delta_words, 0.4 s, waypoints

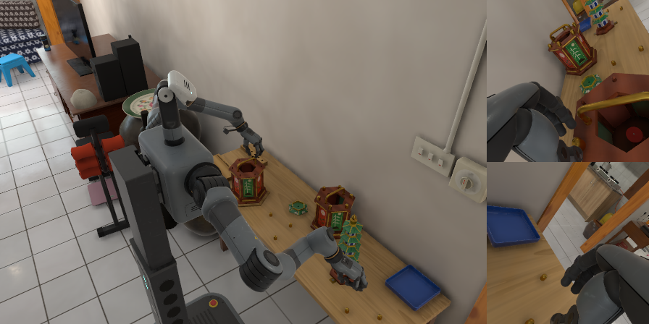R 326 1180 860, 5 100 -1, 89 -5 -46, 38, tips 17 20 123, 26 74 125, 6 74 124, -13 40 67. L 0 1141 1613, 4 100 -2, -88 4 47, 24, tips 16 -26 123, 25 -67 125, 6 -67 124, -13 -40 67. Base. Camera 1345, -3 59 80, 100 4 0

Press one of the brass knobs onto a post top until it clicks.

R right 0 close 1t499501500i500500500m500499500r500500499 L down 14 tipaway 0t500500500i500500500m500500500r500500500 B500500500
